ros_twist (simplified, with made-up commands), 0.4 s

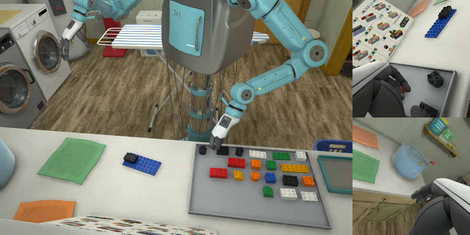R 476 -308 282, 0 0 -100, 100 0 0, 96, tips 15 -12 123, 21 106 124, 4 106 125. L 294 359 55, 0 0 -100, -99 -13 0, 19, tips 17 -23 106, 17 -70 108, 6 -44 74. Base. Camera 823 729 794, -48 -56 -68, -73 68 -5

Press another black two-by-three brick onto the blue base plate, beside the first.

right_twist: {linear: {x: 0.000, y: 0.000, z: 0.000}, angular: {x: 0.00, y: 0.00, z: 0.00}}
right_gripper: {position: 0.096}
right_thumb: {thumb_x: 0.000, thumb_y: 0.000, thumb_z: 0.000}
right_index: {index_x: 0.000, index_y: 0.000, index_z: 0.000}
right_middle: {middle_x: 0.000, middle_y: 0.000, middle_z: 0.000}
left_twist: {linear: {x: -0.031, y: 0.026, z: 0.002}, angular: {x: -0.01, y: 0.00, z: 0.06}}
left_gripper: {position: 0.018}
left_thumb: {thumb_x: 0.000, thumb_y: 0.000, thumb_z: 0.000}
left_index: {index_x: 0.000, index_y: 0.000, index_z: 0.000}
left_middle: {middle_x: 0.000, middle_y: 0.000, middle_z: 0.000}
cmd_vel: {linear: {x: 0.000, y: 0.000}, angular: {z: 0.000}}
